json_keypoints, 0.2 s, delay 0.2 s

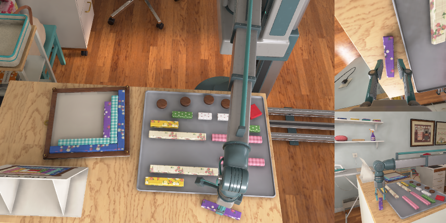R 168 873 48, 0 0 -100, -31 -95 0, 37. Camera 373 1256 1220, -1 -54 -84, -100 -3 3
{"arm": {"points": [168.2, 873.5, 167.6, 177.1, 900.2, 47.6, 159.4, 846.3, 47.7]}}

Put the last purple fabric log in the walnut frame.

{"arm": {"points": [163.4, 876.7, 167.6, 171.8, 903.4, 47.5, 154.9, 849.3, 47.7]}}
